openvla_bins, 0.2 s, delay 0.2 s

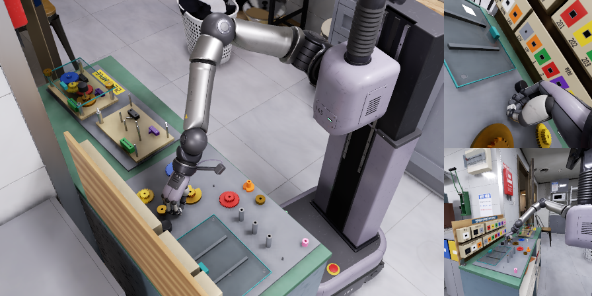R -116 165 1252, 1 68 73, -57 60 -55, 4, tips 13 30 104, 21 46 106, 6 47 105, -8 34 52. Base. Camera 1054, 0 -68 -74

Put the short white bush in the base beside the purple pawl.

122 100 116 130 125 125 0 128 128 128 128 128 128 128 128 128 128 128 127 128 128 128
